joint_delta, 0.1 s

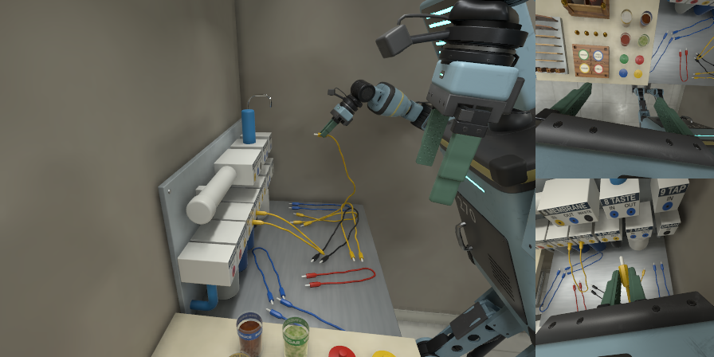R joints 101 94 -53 116 91 -71 16, 464 -475 407, 65 9 -75, 14 -99 0, 14. L joints 19 128 43 104 -45 102 -151, 355 331 561, 13 -2 -99, -17 -99 0, 110. Torso joints 434. Base. Camera 496 689 693, 15 -91 -38, -99 -15 -3

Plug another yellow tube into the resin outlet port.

R539474573466495412523486 L500500500500500500500500 B500500500
